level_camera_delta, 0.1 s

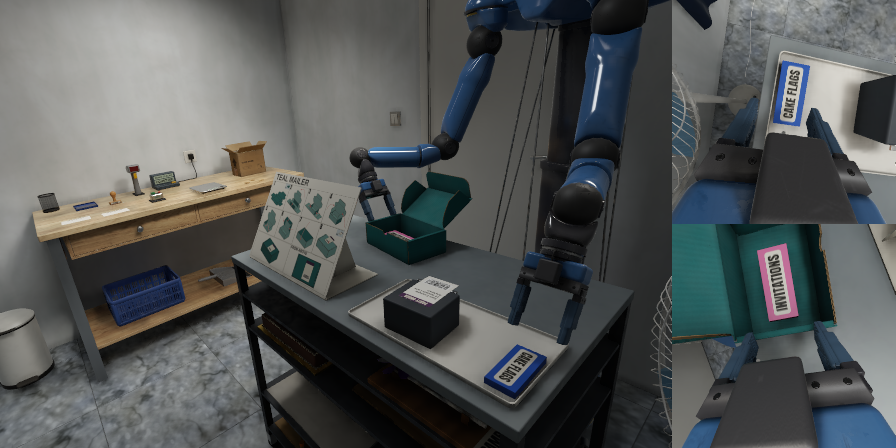R 123 416 1256, 26 84 -48, -88 0 -47, 82. L 314 413 559, -38 87 -32, -64 0 76, 71. Base. Camera 500, -3 33 94, 100 9 0

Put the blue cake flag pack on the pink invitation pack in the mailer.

R502512499502500500501 L497501500500500500500 B500500500
